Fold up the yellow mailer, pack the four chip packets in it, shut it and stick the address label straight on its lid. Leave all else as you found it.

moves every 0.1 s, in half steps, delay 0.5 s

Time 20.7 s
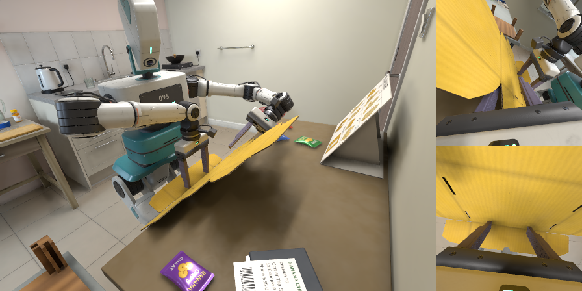C527 R469620415500600500443500418100e420535361 L507594414428549451431445547032e536566519

hold
R502488500
R502470500 L506502496
R500450500 L508502496496498494500
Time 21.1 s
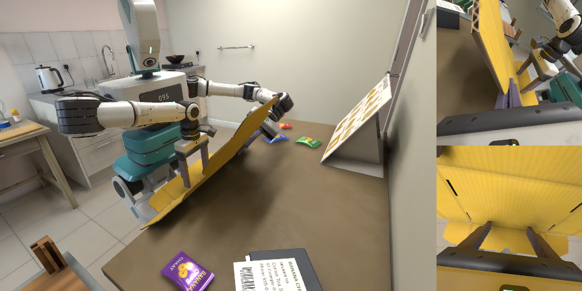C527 R469620415500600500443500418100e420535361 L506594415427549452432444547003e536566519

R498436500e486464505 L514506495493498488500
R498432500e486462507 L524510493487498481500
R498434496500500500460e482468503 L534516490483500475500
R489448485504500496460 L539518488480500471500
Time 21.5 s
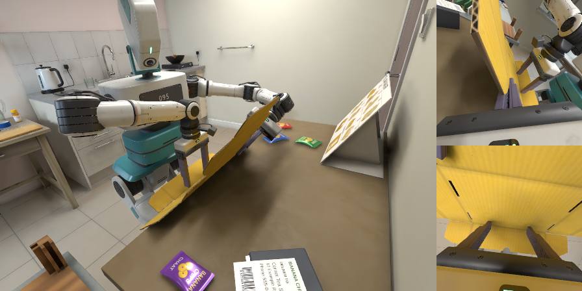C527 R469616415500600500443500418100e419533361 L506594415427549452432444547003e536567519

R480462469505500490460 L539520488480500471500
R470476456507502486500 L537522488483500473500
R463486446509502484500 L537524488483500473500
R459490442509500482460 L539524488483500475500
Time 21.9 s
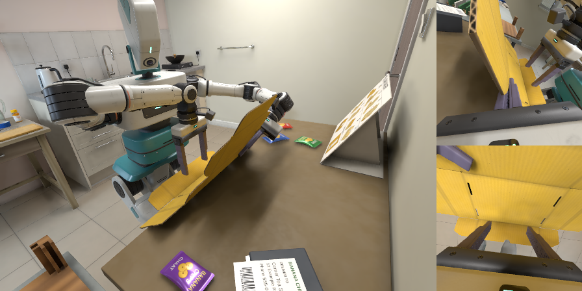C527 R469602414500600500443500418100e415526361 L510596414432552449427454550003e536566520

R459490444509500482460 L543524488485500479500
R461490444509502482460 L547526486485498481500
R463492444509502482460 L545526486487498483500
R473506449507500486500 L533520488491500486500
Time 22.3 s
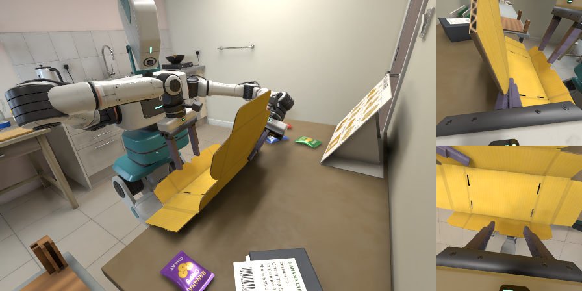C527 R463595405511599506443511419060e396528354 L518601411443558441420477555003e535567522

R488526459505500490460 L524514491493500490500
R505550472504502496478 L514510493496500494500
R517564481
R519556487
